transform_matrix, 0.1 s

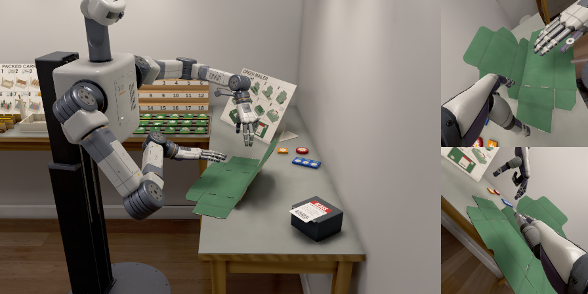R 359 108 848, 38 11 -92, 83 40 39, 30, tips 55 104 75, 27 144 97, 5 154 102, -17 145 97, -40 123 85. L 489 298 926, -5 6 -100, -52 85 8, 96, tips 15 12 123, 23 -105 124, 7 -107 126, -10 -40 66, -21 -39 59. Base. Camera 736 -1294 1594, -19 89 -40, 98 21 0
right matrix: -0.408 0.829 0.382 0.359 0.911 0.396 0.113 0.108 -0.058 0.394 -0.917 0.848; gripper: 0.030; thumb: 0.055 0.104 0.075; index: 0.027 0.144 0.097; middle: 0.005 0.154 0.102; ring: -0.017 0.145 0.097; little: -0.040 0.123 0.085
left matrix: -0.854 -0.518 -0.049 0.489 -0.521 0.852 0.061 0.298 0.011 0.077 -0.997 0.926; gripper: 0.096; thumb: 0.015 0.012 0.123; index: 0.023 -0.105 0.124; middle: 0.007 -0.107 0.126; ring: -0.010 -0.040 0.066; little: -0.021 -0.039 0.059
base: 0.000 0.000 0.000

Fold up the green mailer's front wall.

right matrix: -0.251 0.868 0.429 0.348 0.968 0.230 0.100 0.105 -0.012 0.440 -0.898 0.853; index: 0.027 0.144 0.096; middle: 0.004 0.153 0.102; ring: -0.018 0.145 0.097; little: -0.040 0.123 0.086
left matrix: -0.934 -0.355 -0.027 0.483 -0.356 0.933 0.052 0.268 0.006 0.058 -0.998 0.917; index: 0.023 -0.106 0.124; middle: 0.006 -0.107 0.125; ring: -0.010 -0.040 0.067
